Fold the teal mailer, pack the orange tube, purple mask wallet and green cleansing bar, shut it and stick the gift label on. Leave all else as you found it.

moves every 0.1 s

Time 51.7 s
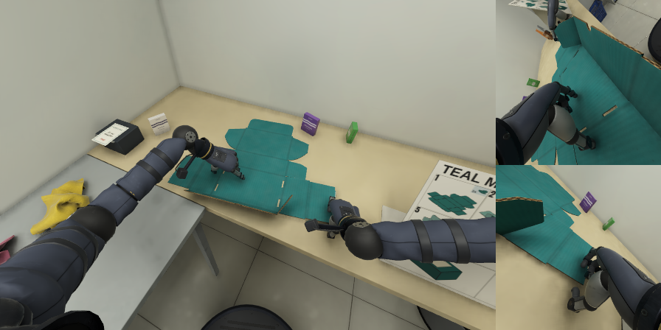C549 R562651322503599514522486596028t516517607i516577608m506544574r490540566l479539560e624568273 L483648367509595528404501527067t516510623i515401625m506456574r490460566l479461560e414607298 E506549

R500504504
R501502506
R502501510
R502501512
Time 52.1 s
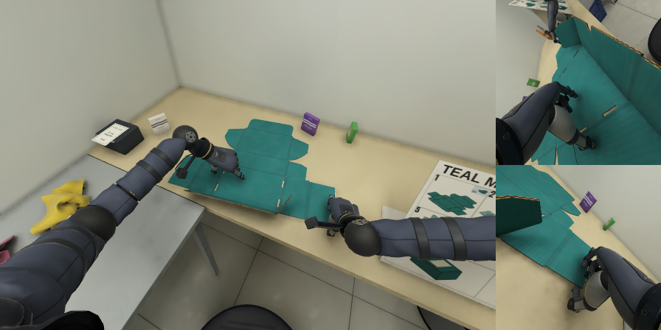C549 R563651325503599514522486596028t516517607i516577608m506544574r490540566l479539560e624569273 L483648367509595528404501527067t516510623i515401625m506456574r490460566l479461560e414607298 E506549

R502501511
R501501507
R501501505
R501499505
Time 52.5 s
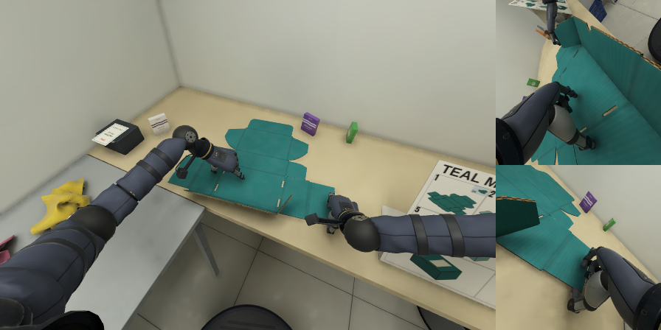C549 R563651326503599514522486597029t516516607i516577608m506544574r490540566l479539560e624568274 L483648367509595528404501527067t516510623i515401625m506456574r490460566l479461560e414607298 E506549

R501496505
R500494505t500501500
R500494504e500493502 Li507508502
R500493504
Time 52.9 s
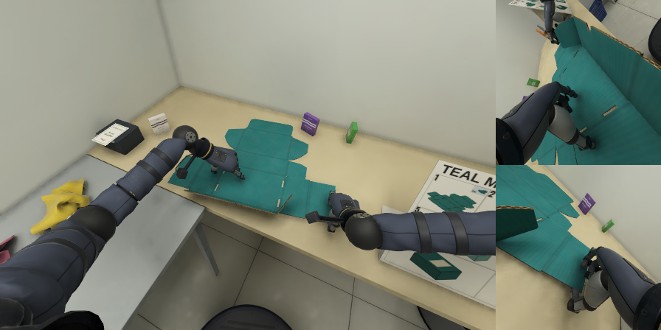C549 R563649327503599514522486597030t516516607i516577608m506544574r490540566l479539560e624567274 L483648367509595528404501527067t516510623i515401625m506456574r490460566l479461560e414607298 E506549

R499491505t500501499
R499490505501500500500
R499489505
R498489505501500499500t500502499
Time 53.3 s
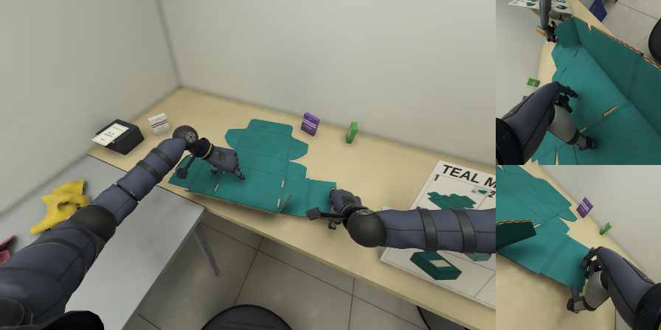C549 R563644327503599515522485596029t516516607i516577608m506544574r490540566l479539560e625565273 L483648367509595529404501527067t516510623i515401625m506456574r490460566l479461560e414607298 E506549

R497488506
R496486506501499500500
R495485507
R494484507501498499500
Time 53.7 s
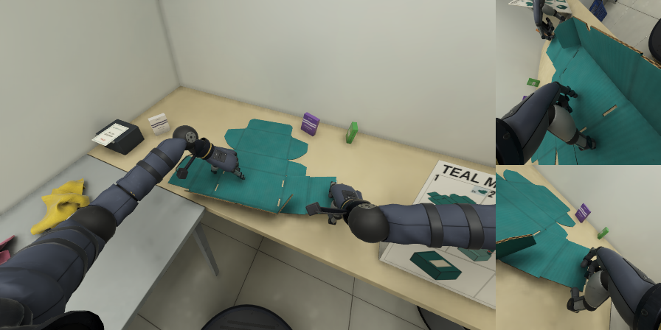C549 R561638328503599516521483596029t516516607i516577608m506544574r490540566l479539560e625563273 L483648367509595529404501527067t516510623i515401625m506456574r490460566l479461560e414607298 E506549

R493483507502497499500e499491503
R491482507502497500500e498490504
R490482508502497500500
R488482508502496499500
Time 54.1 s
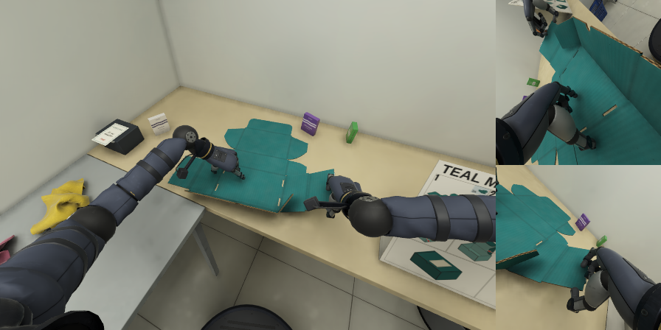C549 R557630330503598520516480597029t517516607i516577608m506544574r490540566l479539560e624559275 L483648367509595529404501527067t516510623i515401625m506456574r490460566l479461560e414607298 E506549

R487483508503496499500t499502499
R487484508503496500500
R486484508502496500500
R485485509502496499500
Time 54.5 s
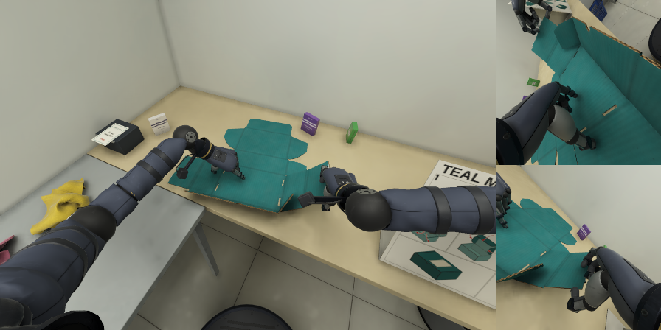C549 R551623331502597524510476597029t516517607i516577608m506544574r490540566l479539560e623557277 L483648367509595529404501527067t517510623i515401625m506456574r490460566l479461560e414607298 E506549

R484486509502496499500e493492511
R483487509502496500500e491490512
R481488509501496500500t499501499
R481489510500496500500 Li506508502
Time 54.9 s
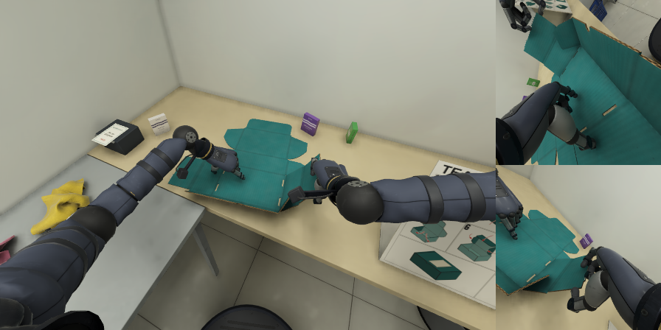C549 R544618333501597526504474597029t516517607i516577608m506544574r490540566l479539560e619554282 L483648367509595529404501527067t517510623i515401625m506456574r490460566l479461560e414607298 E506549

R482492508500497500500
R490497500
R498502490
R502505484499501500500
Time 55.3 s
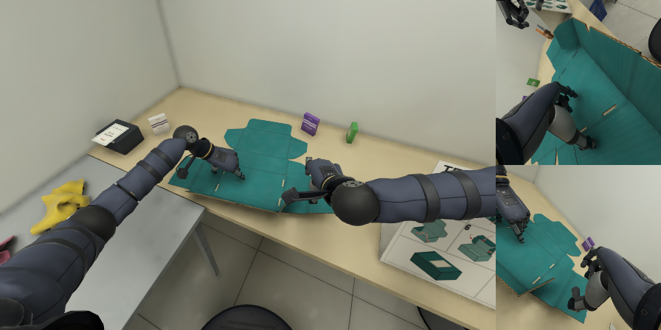C549 R541616331501597526502474597027t515518606i516577608m506544574r490540566l479539560e617554285 L483648367509595529404501527067t517510623i515401625m506456574r490460566l479461560e414607298 E506549

R503505484499502500500t500499500
R502503491
hold
R499502502t501499500
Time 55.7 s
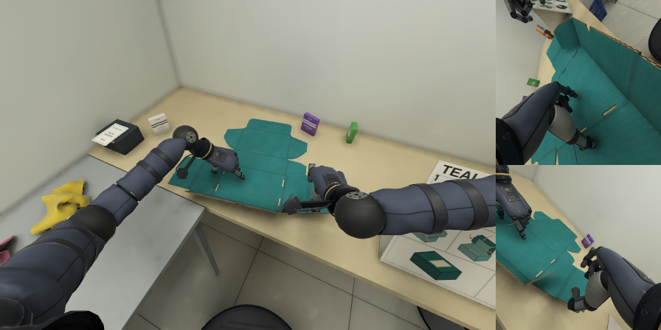C549 R542617327501597526504474597028t515517606i516577608m506544574r490540566l479539560e618555283 L483648367509595529404501527067t517510623i515401625m506456574r490460566l479461560e414607298 E506549

R499502503500500500500
hold
hold
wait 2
Re503511496
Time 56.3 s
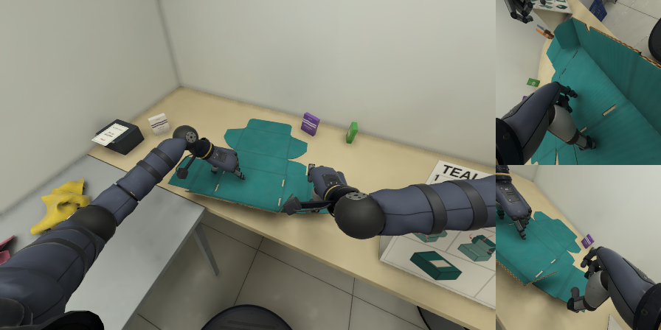C549 R542617327501597526504474596029t516517607i516577608m506544574r490540566l479539560e618556284 L483648367509595529404501527067t517510623i515401625m506456574r490460566l479461560e414607298 E506549

Re505526491
Re505531489
Re504531488
Re502530488
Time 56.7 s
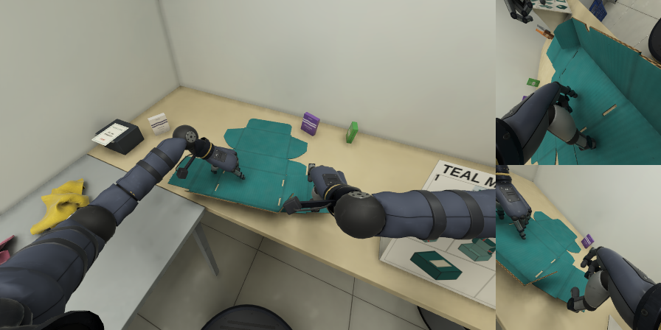C549 R541617327501597526504474597029t516517607i516577608m506544574r490540566l479539560e620567279 L483648367509595528404501527067t517510623i515401625m506456574r490460566l479461560e414607298 E506549

Re501529488
Re499529488
Re498529488
Re496529488
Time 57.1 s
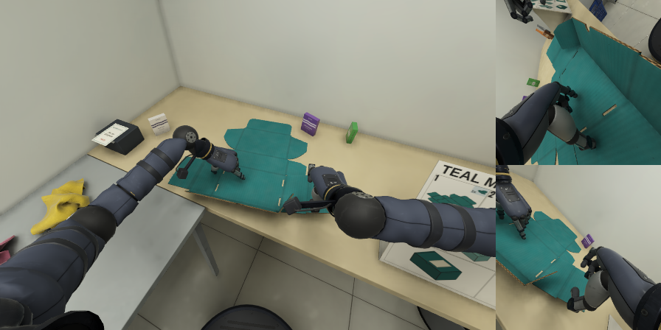C549 R542617327501597526504474597029t516517607i516577608m506544574r490540566l479539560e620580274 L483648367509595529404501527067t517510623i515401625m506456574r490460566l479461560e414607298 E506549

Re495529488
Re493529487
Re491529487
Re492525488
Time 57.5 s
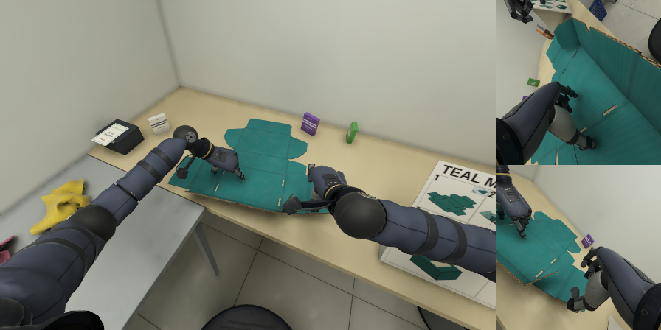C549 R542617327501597526504474597029t516517607i516577608m506544574r490540566l479539560e617592269 L483648367509595529404501527067t517510623i515401625m506456574r490460566l479461560e414607298 E506549

hold
hold
hold
hold
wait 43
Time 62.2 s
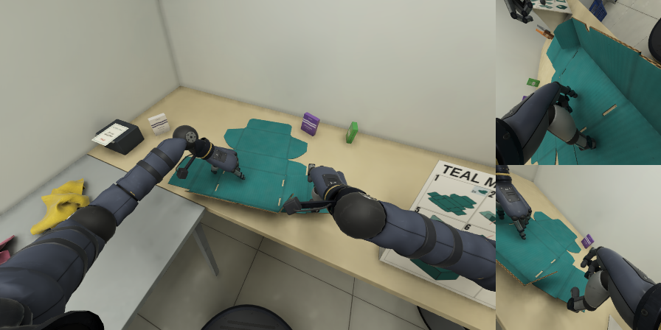C549 R542617327501597526504474596029t516517607i516577608m506544574r490540566l479539560e616595267 L483648367509595529404501527067t517510623i515401625m506456574r490460566l479461560e414607298 E506549

R499502506497497499500t501505500i501495500
R499503510494494498500
R499503514491491497500t500505500i500495500
R499504516489488497500t499501499i500498499
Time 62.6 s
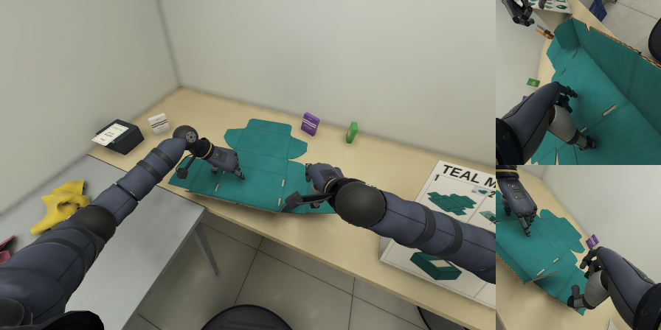C549 R541618329502598519495481598022t517521607i517573608m506544574r490540566l479539560e616593269 L483648367509595529404501527067t517510623i515401625m506456574r490460566l479461560e414607298 E506549

R498504518488486497500t500507498i501492497m500500498r500500498l500500498
R498504519487486496500t500499500i500498500m500500501r500501500l500499500
R498504519487486496500t501506499i501492498m500500499r500500498l500500499
R498504518487487496500t500498501i499504502m500500501r500500501l500500501
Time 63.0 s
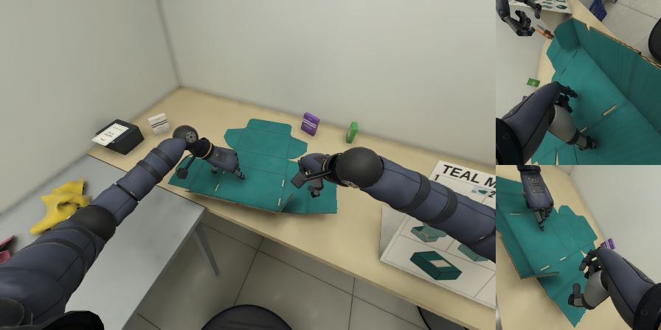C549 R541619335505600501474501597017t517524606i517568607m506543574r490540565l478539559e615588275 L483648367509595529404501527067t517510623i515401625m506456574r490460566l479461560e414607298 E506549

R498505518488487496500
R498505518488486496500
R498505519488486497500
R498506520488486497500
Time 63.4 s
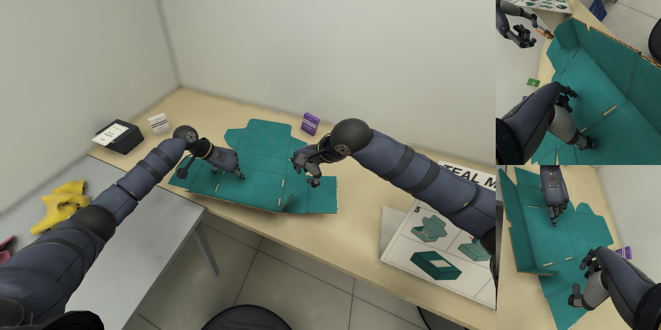C549 R541621341511598486458517589019t517523606i517571608m506543574r490540566l478539560e610584283 L483648367509595529404501527067t517510623i515401625m506456574r490460566l479461560e414607298 E506549

R500508522491484498500
R501509524494483500500
R504510527499483503500
R505511528502483506500
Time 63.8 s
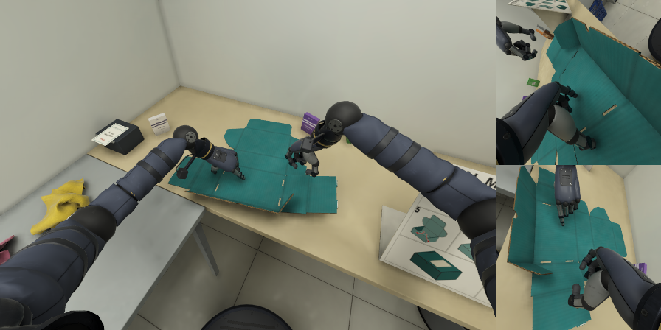C549 R542624351517596479436527572019t516523606i517571608m506543574r490540566l478539560e605583289 L483648367509595529404501527066t516510623i515401625m506456574r490460566l479461560e414607298 E506549

R506512527504483507500
R507513527506484508500
R508513528507484508500
R507513528507484508500
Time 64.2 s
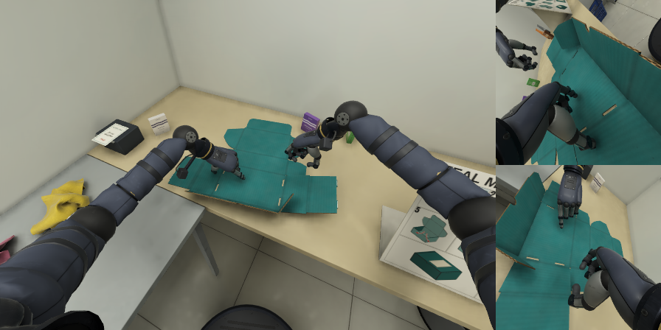C549 R544629362509599490418513556019t516523606i517571608m506543574r490540566l478539560e602586290 L483648367509595529404501527067t517510623i515401625m506456574r490460566l479461560e414607298 E506549

R507514527506484509500
R509517525506485509500
R514526519506488509500
R517536512506491509500
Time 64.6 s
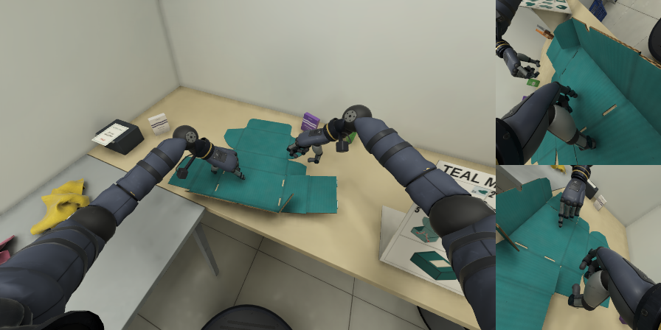C549 R548636372497600500407497537019t516523606i517572608m506543574r490540566l478539560e597589292 L483648367509595529404501527066t516510623i515401625m506456574r490460566l479461560e414607298 E506549

R517536505504495507500
R512528501503499505500
R506515500
R503507501
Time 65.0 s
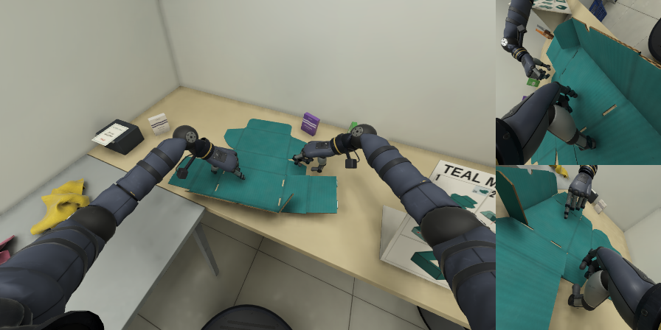C549 R553647372489599504407488533019t516523606i517571608m506543574r490540566l478539560e595595289 L483648367509595529404501527066t516510623i515401625m506456574r490460566l479461560e414607298 E506549

hold
hold
R499501502
hold
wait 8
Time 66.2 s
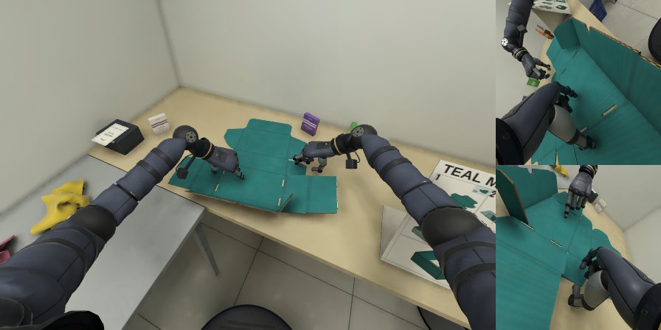C549 R554647372489599504407488534019t516523606i517571608m506543574r490540566l478539560e595595289 L483648367509595528404501527066t516510623i515401625m506456574r490460566l479461560e414607298 E506549

hold
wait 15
R498508503
R496513503
R495516503499499500500
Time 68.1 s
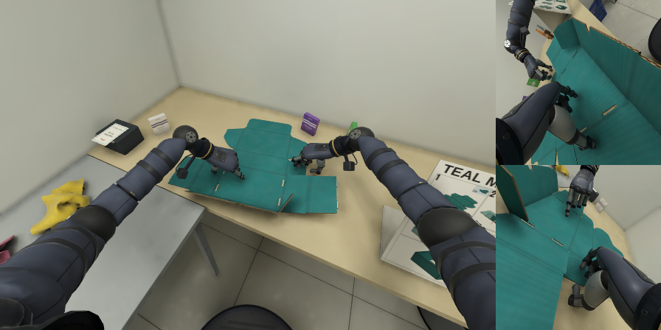C549 R553650372489599504407488533019t516523606i517572608m506543574r490540566l478539560e594595289 L483648367509595528404501527066t516510623i515401625m506456574r490460566l479461560e414607298 E506549

R496515503
R497510503
R498504503
R495504503
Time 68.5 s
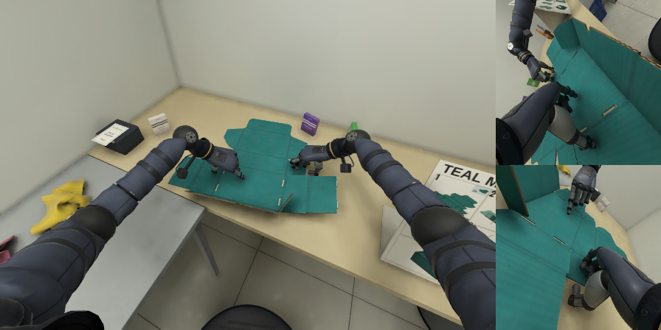C549 R552653373489599504406488533019t517523606i517572608m506543574r490540566l478539560e592596291 L483648367509595529404501527066t516510623i515401625m506456574r490460566l479461560e414607298 E506549

R491504504
R488504505
R489503505
R490504504t500500501
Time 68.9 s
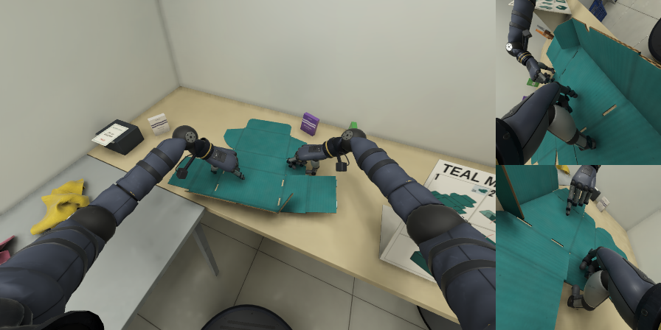C549 R549652374489599504406489533022t517521607i517572608m506543574r490540566l478539560e590596292 L482648367509595529404501527067t516510623i515401625m506456574r490460566l479461560e414607298 E506549

hold
R491500504t500502500 L496518498
R491495504t500504499
R489486504e504494502
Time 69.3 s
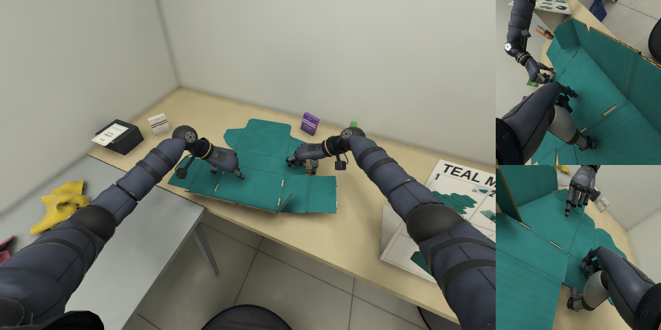C549 R548651374490599504406489533025t517518609i517572608m506543574r490540566l478539560e589596292 L482648367509595528404501527067t517510623i515402625m506456574r490460566l479461560e414607298 E506549

R486477505t500507497e505491503
R483473506t501508497e502490505 Li506507502
R483475505t501509496
R493482503t501509497
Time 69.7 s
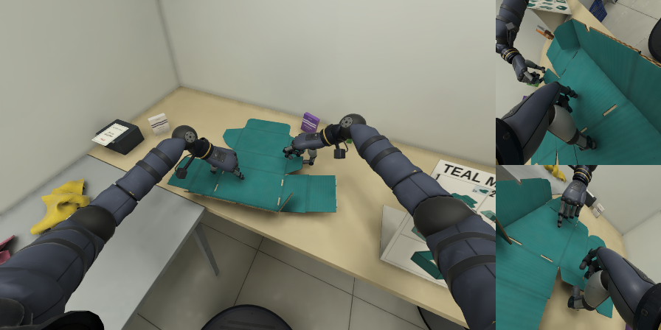C549 R543639375489599504406488533020t516522606i517572608m506543574r490540566l478539560e592592293 L482648367509595528404501527067t517511623i515402626m506456574r490460566l479461560e414607298 E506549

R506493501t502508497
R517508502t501501500
R519522504t500497502
R517527504t499496502 L498518498
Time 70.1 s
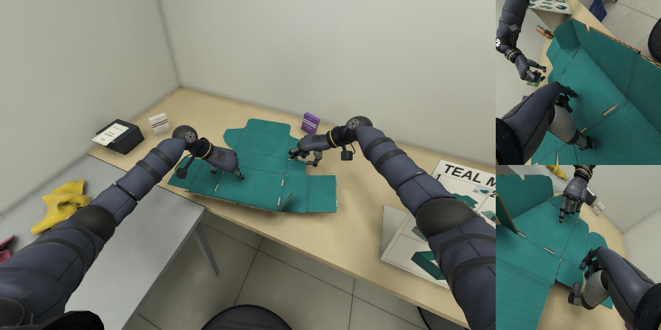C549 R550644375489599504406488533017t517525606i517572608m506543574r490540566l478539560e593592293 L482648367509595528404501527067t517510623i515402626m506456574r490460566l479461560e414607298 E506549

R513524504
R508515503t500498500
hold
R499502503 L497518498
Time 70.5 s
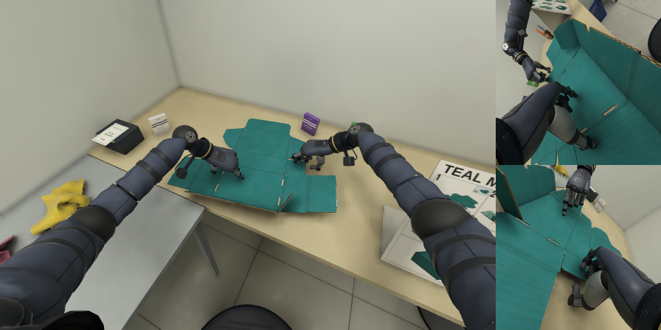C549 R553648375489599504406488533020t517523606i517572608m506543574r490540566l478539560e591593293 L482648367509595528404501527067t517511623i515402626m506456574r490460566l479461560e414607298 E506549

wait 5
Li506506502
hold
hold
hold
Li506505501
Li506504501
